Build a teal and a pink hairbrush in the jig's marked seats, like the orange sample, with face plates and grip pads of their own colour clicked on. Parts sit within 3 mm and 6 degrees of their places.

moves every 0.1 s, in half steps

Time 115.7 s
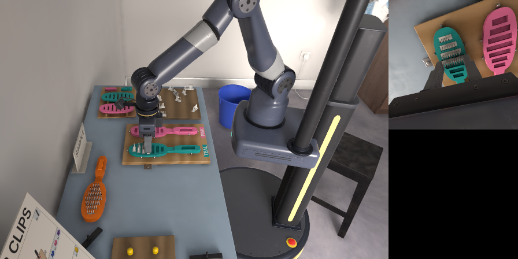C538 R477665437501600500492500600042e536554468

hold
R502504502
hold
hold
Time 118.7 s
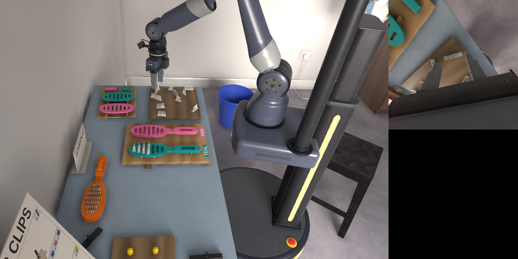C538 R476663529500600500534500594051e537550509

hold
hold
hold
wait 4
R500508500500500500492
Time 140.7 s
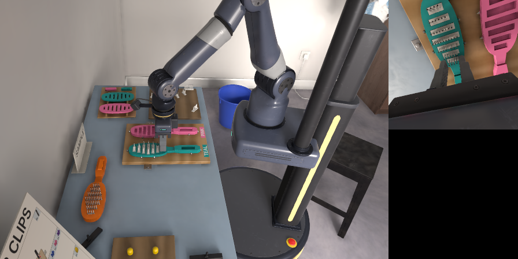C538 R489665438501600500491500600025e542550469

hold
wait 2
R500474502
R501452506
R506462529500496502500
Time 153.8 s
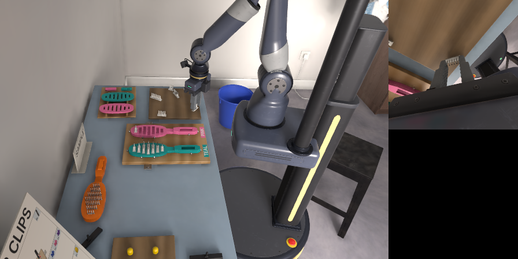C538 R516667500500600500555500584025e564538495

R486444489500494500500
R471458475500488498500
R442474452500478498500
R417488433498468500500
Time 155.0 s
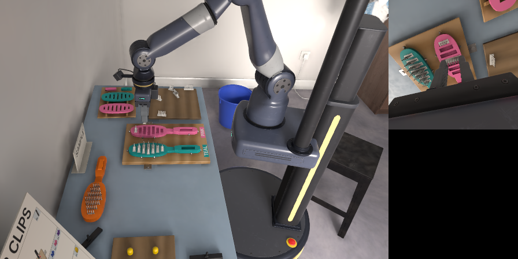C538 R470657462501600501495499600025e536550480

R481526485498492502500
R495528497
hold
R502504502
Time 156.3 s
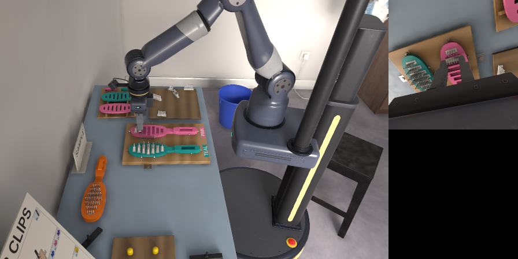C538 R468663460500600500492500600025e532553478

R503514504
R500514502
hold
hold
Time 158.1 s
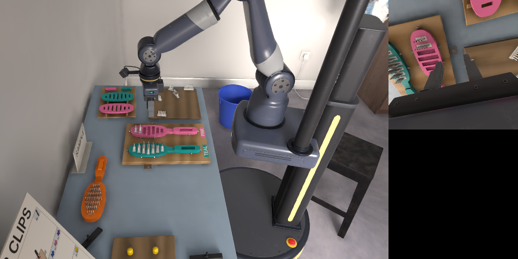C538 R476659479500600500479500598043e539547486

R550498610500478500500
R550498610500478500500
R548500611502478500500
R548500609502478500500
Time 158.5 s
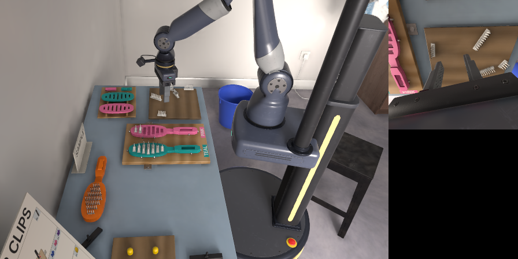C538 R487659503500600500462500593043e547543496

R547500605502480500500
R543502593502482500500
R536506577502486500500
R523516553502490500500
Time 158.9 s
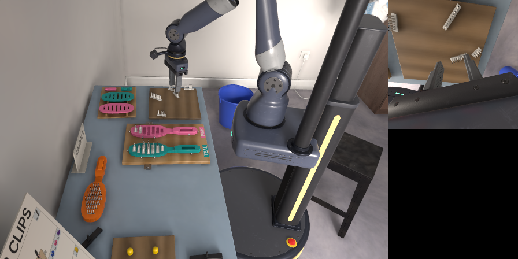C538 R495660521500600500451500587043e552542503

R512522530500494500500
R506516511
R503504504
R500498500502500500500
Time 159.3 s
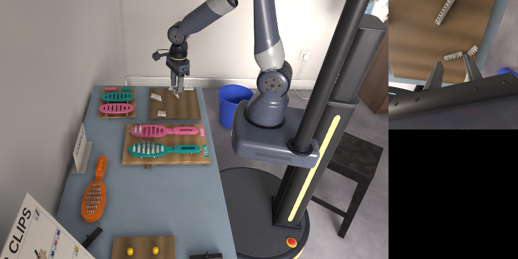C538 R496663524500600500450500586043e551543505

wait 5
R500500500
hold
hold
hold
R502510500
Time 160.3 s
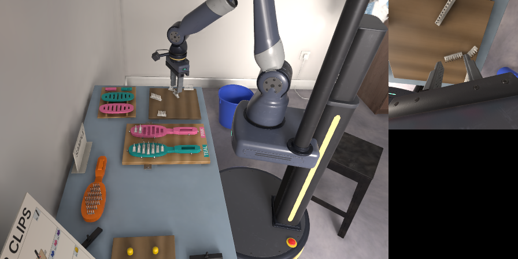C538 R496663524500600500450500586043e550543505

R502518502
R502524502
R502522500
R500512500
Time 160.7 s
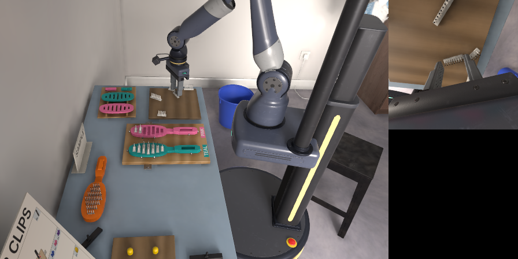C538 R496668524500600500450500586043e547544506

hold
hold
R502500500
R502500500500500500460
R500500500500500500460
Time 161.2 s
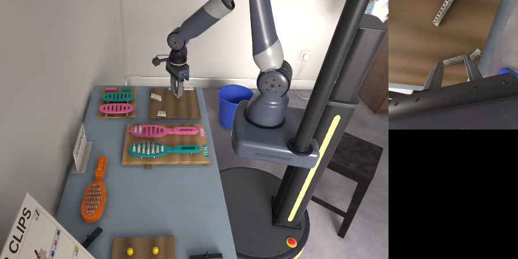C538 R496668524500600500450500586039e547544506

R500500500500500500460
R502498500500500500465
hold
R500500502
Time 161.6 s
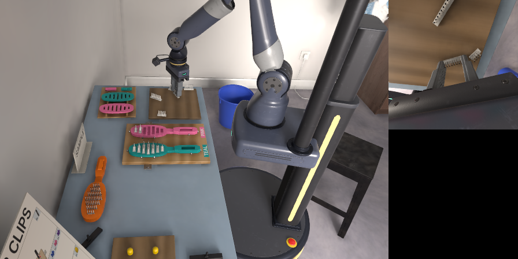C538 R496668524501600500450500586034e547544506

R500500502
hold
hold
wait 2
R500472500
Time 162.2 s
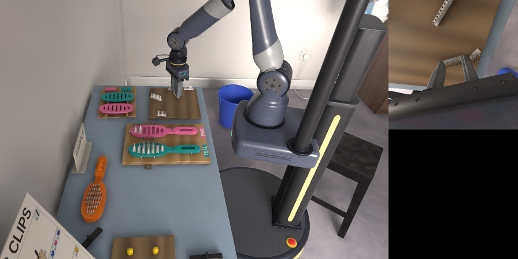C538 R496668524501600500450500586034e547544506

R500448498
R495446487500504500500
R490458469500508500500
R477472437500512500500
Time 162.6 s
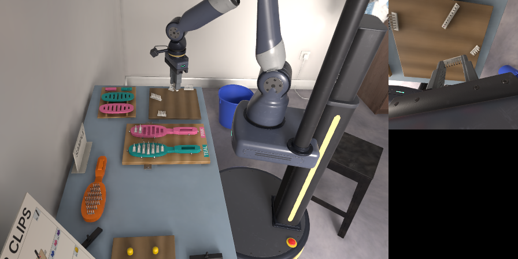C538 R494657519500600501453499589034e553541502

R464486411498516500500
R459496398498520500500
R459500394498522500500
R461500394498522500500
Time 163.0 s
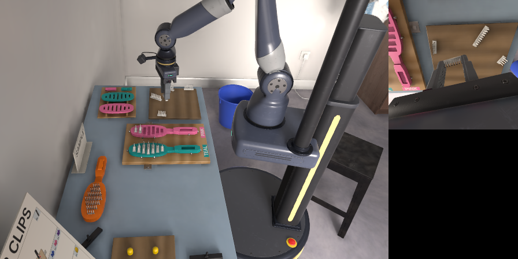C538 R485656497501600501467499595034e550542495

R461500394498522500500
R459500394498520500500
R459500394498520500500
R462502401498520500500
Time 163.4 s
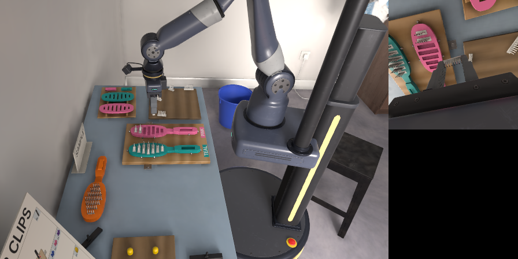C538 R476656474501600501482499598034e543546486

R469502414498518500500
R475510436498514500500
R483520456500508500500
R494528479500504500500
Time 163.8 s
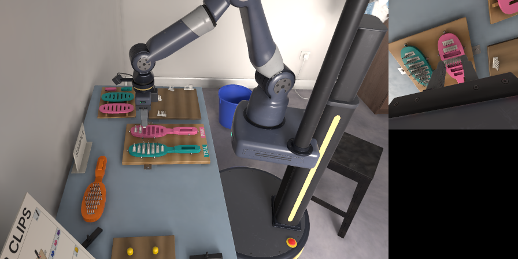C538 R471659461501600501491499600034e537550480

R499528494
R500516502
hold
hold
hold
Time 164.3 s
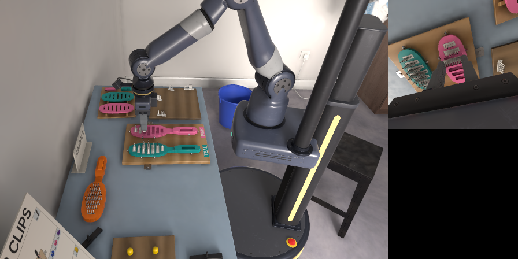C538 R471662461501600500491500600034e535551479

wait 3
R502498502
hold
hold
R502506502
R502512502
R502514502
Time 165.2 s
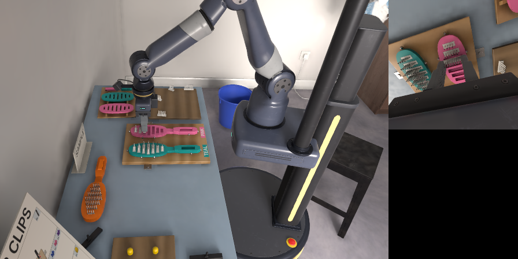C538 R471664461501600500491500600034e534552479

R502514502
hold
hold
R502500502
hold
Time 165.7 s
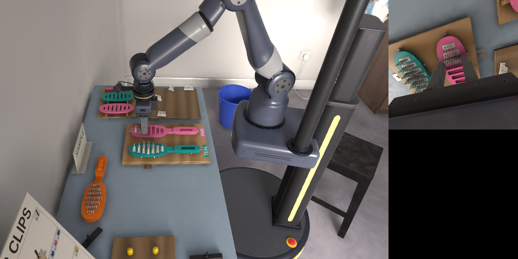C538 R471666461501600500491500600034e533552478

R502498502500500500510
R502498502500500500509
hold
hold
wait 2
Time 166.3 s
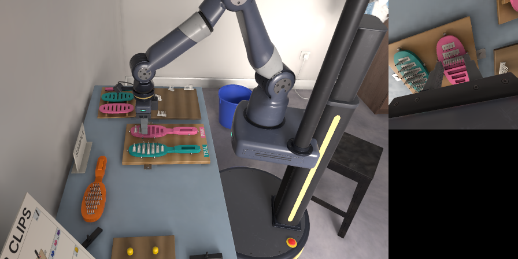C538 R471666461501600501491500600043e533553478

R500474502498500500508
R501452506498498500500
R505462526500486500500
R506488552500472500500
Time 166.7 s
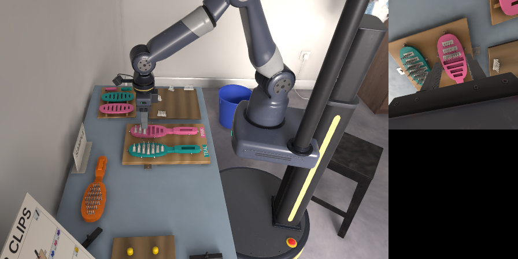C538 R472659463501600500487500599051e537550480

R508500584500456500500
R510500604500444500500
R510498614500438502500
R511498618502436502500
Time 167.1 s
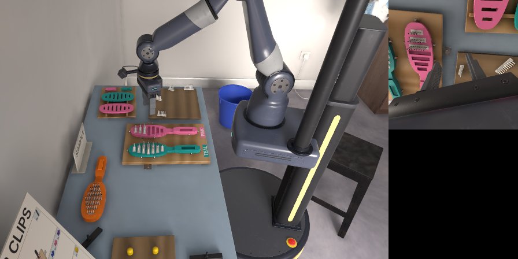C538 R473659481501600499456501590051e539548489

R513498616502436500500
R512500610502440500500
R509502598502446500500
R508504582502454500500
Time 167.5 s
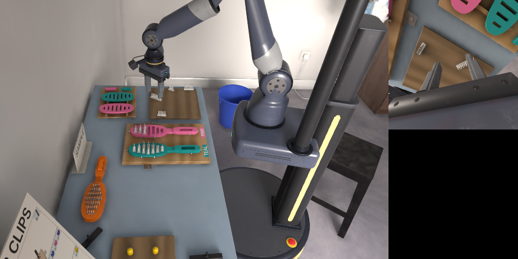C538 R476659507500600500417500556051e540547499

R505514554500470500500
R502520528500484500500
R500514512502492502500
hold
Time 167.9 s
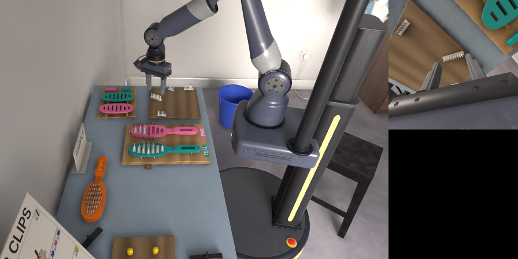C538 R476663515500600500409500543051e538548502

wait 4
R502500500
hold
hold
R502508500
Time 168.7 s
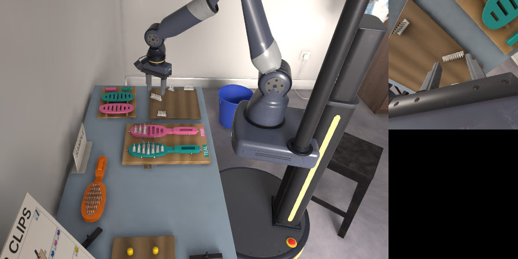C538 R476663515500600501409500543051e538548502

R502518500
R502524500
R502522500
R502512500
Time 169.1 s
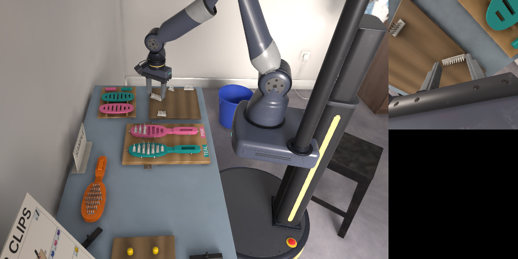C538 R476667515500600501410500543051e536550503

hold
hold
R500500502500500500460
R500500502500500500460
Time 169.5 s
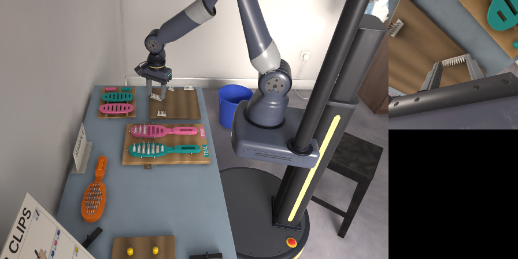C538 R476668515500600501410500543045e535550503

R500500502500500500460
R502498500500500500490
R502500500500500500490
R502500500500500500490
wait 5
R500472500
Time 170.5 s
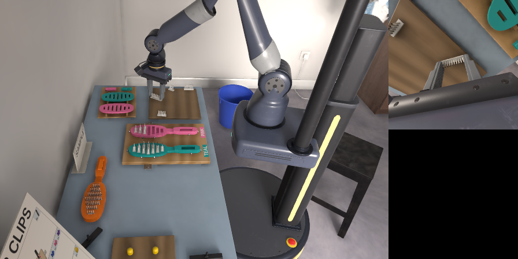C538 R477668515500600501410500543042e535550503

R500446498500502500500
R502444487500508500500
R502458469500518500500
R498474437498534500500
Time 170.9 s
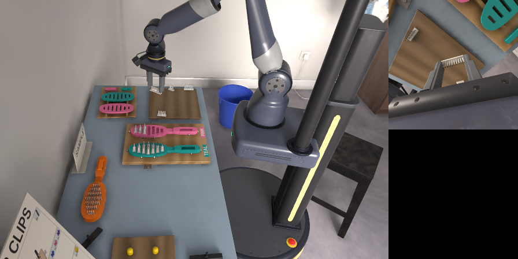C538 R476657510500600501414500552042e541546500

R498488409498550500500
R499494390500560500500
R500498386500564500500
R498500388498562500500
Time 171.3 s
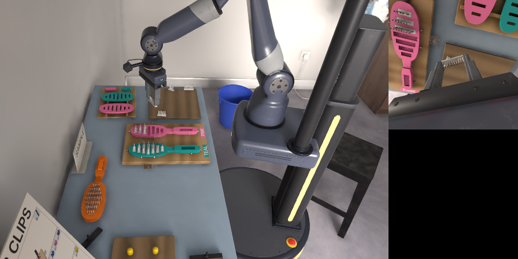C538 R476656486500600501445499584042e542546491

R499500390498562500500
R498500398498558500500
R499502413498550500500
R499510433498538500500
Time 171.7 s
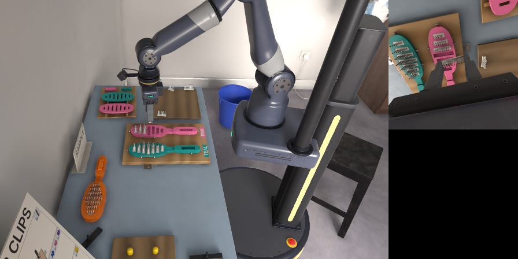C538 R475656465500600501483499598042e541547482

R502520457498526500500
R500526480498514500500
R501526494
R500516502
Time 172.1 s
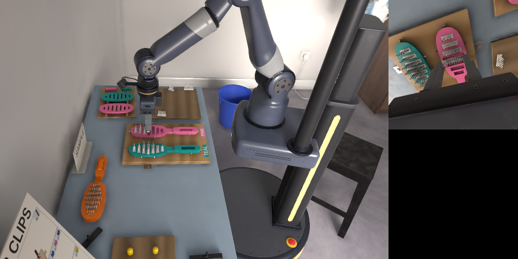C538 R475662461500600500491500600042e537550479

hold
R502500502
hold
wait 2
R502504502
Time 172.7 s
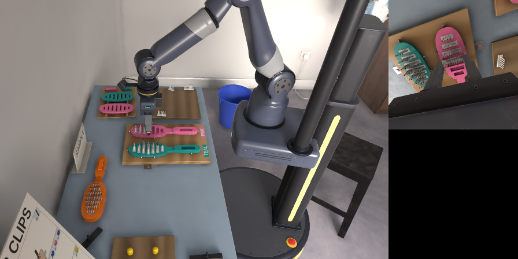C538 R475662461500600500491500600042e537550479

R503510504
R503516504
R502514502
R502508502
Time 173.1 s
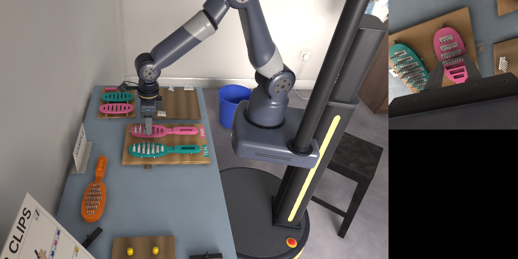C538 R475665461500600500491500600042e535551479

hold
hold
R502500502500500500510
R502500502500500500509
hold
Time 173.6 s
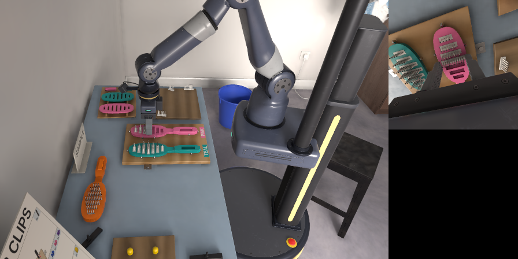C538 R475666461500600500491500600051e535551479

R500498500
hold
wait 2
R500474502
R503452505500498500500
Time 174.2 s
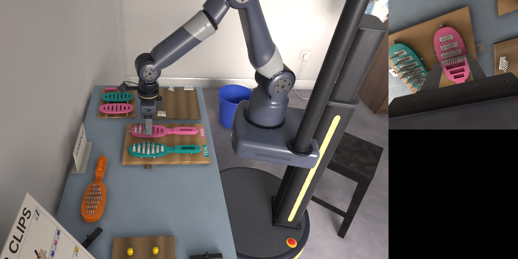C538 R475664461500600500491500600051e536550479

R513462526500486500500
R522486551500470500500
R534498579500454500500
R544498599500442500500
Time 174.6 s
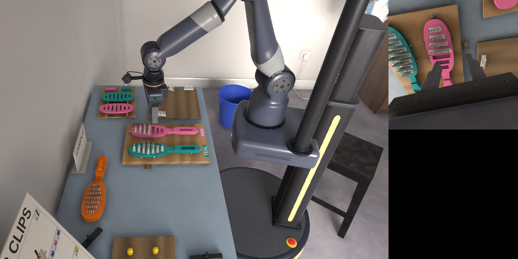C538 R479659471500600500471500596051e542546484

R550498606500436500500
R550498610502434500500
R550500610502434500500
R550500610502436500500
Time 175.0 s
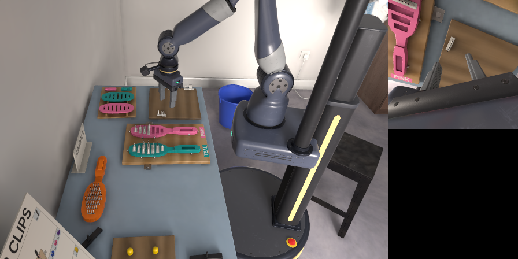C538 R490659495500600500429500570051e551542494

R550500610502436500500
R550498610502434500500
R548498611502434500500
R548500607502438500500
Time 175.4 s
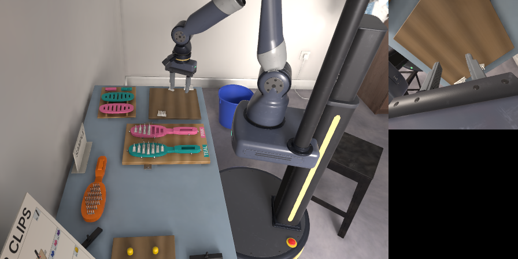C538 R501659518500600500404500529051e557540501

R543502593502444500500
R534504579502452500500
R523514555502468500500
R514522532502482500500
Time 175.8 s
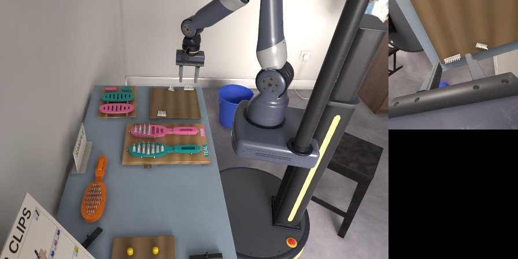C538 R509661535500600500400500494051e559540507

R505516513
R501504504
hold
hold
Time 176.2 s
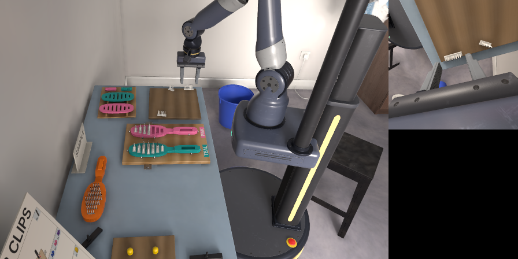C538 R509663537500600500400500491051e557541508

R502508500500500500492
R502518500
R502524500
R500522500
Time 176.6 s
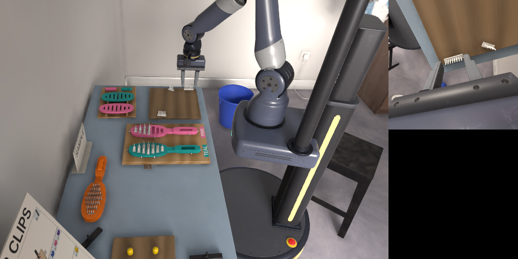C538 R509666537500600500400500491043e555542510

R500514500
hold
hold
hold
R500498502500500500460
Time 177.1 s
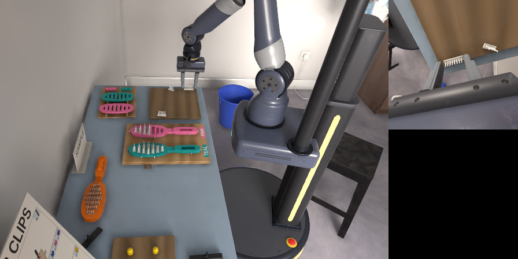C538 R509668537500600500400500491043e554543510

R500500502500500500460
R500500500500500500460
hold
hold
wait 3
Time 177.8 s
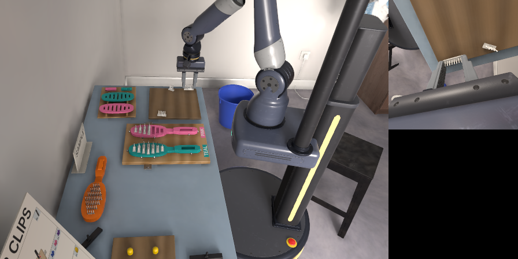C538 R509668537500600500400500491034e554543510

R502472500
R500448498500502500500
R495444487500508500500
R488456470500518500500
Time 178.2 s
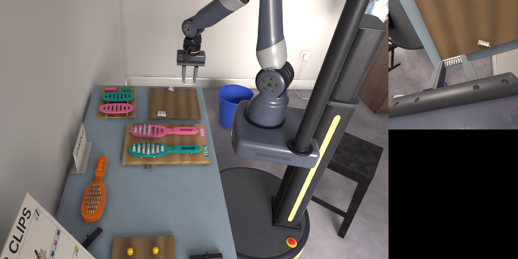C538 R509659536500600501400500494034e560540507

R476474440500536500500
R464488411498554500500
R459496396498562500500
R458498392498564500500
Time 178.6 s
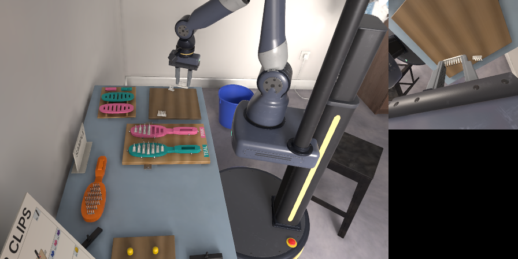C538 R502656518500600501405500530034e560539500

R458500392498564500500
R458502392498564500500
R459502394498564500500
R458500392498564500500
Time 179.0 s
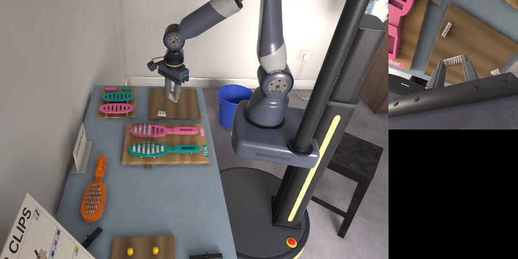C538 R492656495500600501430499571034e555540493

R456500392498564500500
R457502394498564500500
R462502401498560500500
R466502411498552500500
